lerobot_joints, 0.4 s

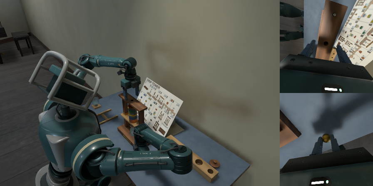R joints 97 44 -112 130 -96 74 -78, 321 -144 67, -1 0 -100, -27 -96 0, 26. L joints 127 26 -101 93 -57 94 -25, 425 84 332, 0 0 -100, 100 1 0, 71. Torso joints 282. Base. Camera -98 -717 924, 51 69 -51, 80 -60 -3
{"right_j1.pos": 97.3, "right_j2.pos": 43.7, "right_j3.pos": -111.6, "right_j4.pos": 130.4, "right_j5.pos": -96.5, "right_j6.pos": 74.0, "right_j7.pos": -77.5, "right_grip.pos": 24, "left_j1.pos": 126.7, "left_j2.pos": 25.9, "left_j3.pos": -101.0, "left_j4.pos": 92.8, "left_j5.pos": -57.4, "left_j6.pos": 94.4, "left_j7.pos": -24.6, "left_grip.pos": 64, "t1.pos": 282.2, "forward.pos": 0.0, "left.pos": 0.0, "turn_left.pos": 0.0}

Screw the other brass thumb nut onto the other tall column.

{"right_j1.pos": 110.1, "right_j2.pos": 45.2, "right_j3.pos": -101.3, "right_j4.pos": 130.2, "right_j5.pos": -76.5, "right_j6.pos": 83.4, "right_j7.pos": -79.7, "right_grip.pos": 0, "left_j1.pos": 129.0, "left_j2.pos": 39.5, "left_j3.pos": -103.3, "left_j4.pos": 96.3, "left_j5.pos": -59.2, "left_j6.pos": 99.3, "left_j7.pos": -30.9, "left_grip.pos": 40, "t1.pos": 280.9, "forward.pos": -0.2, "left.pos": 0.0, "turn_left.pos": 0.0}
